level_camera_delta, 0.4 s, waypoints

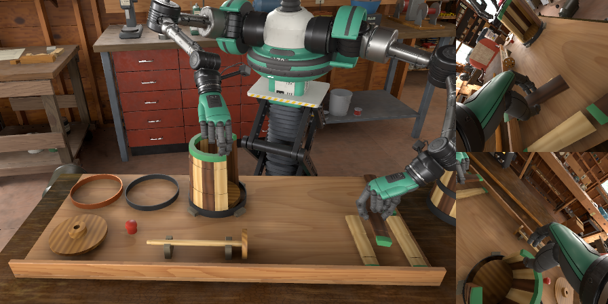R -20 445 765, 1 100 -5, 24 -5 -97, 32, tips 15 23 125, 23 71 126, 6 71 126, -10 40 67, -21 39 59. L 373 597 673, -9 99 -10, 99 7 -16, 29, tips 15 -25 124, 24 -68 125, 6 -69 125, -10 -43 55, -22 -42 50. Base. Camera 1440, 0 52 86, 100 1 0

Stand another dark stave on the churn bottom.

R541473526503446501501t500500500i499501500m500500500r500500500l499500500 L429452569467542528486t502477493i498512497m500511496r500500500l500500500 B500500500
